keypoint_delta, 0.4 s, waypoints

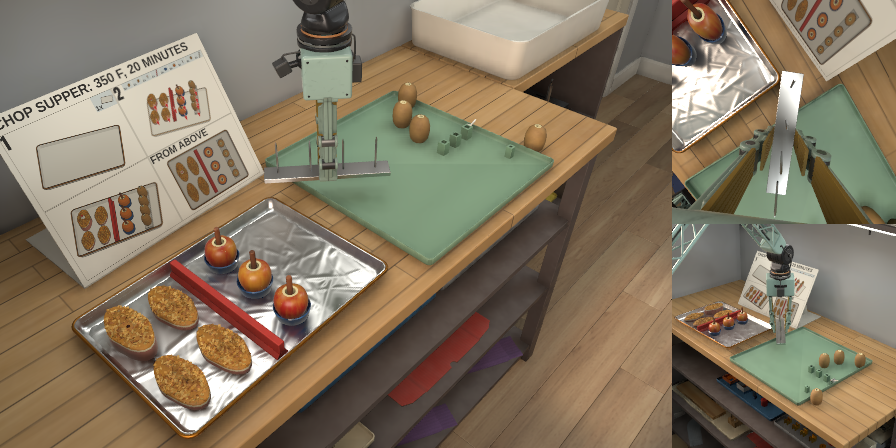R -24 647 941, 0 100 1, -9 -1 100, 39. Camera 728, -1 65 76, 100 1 0

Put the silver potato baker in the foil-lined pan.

R472490399477499508524500488
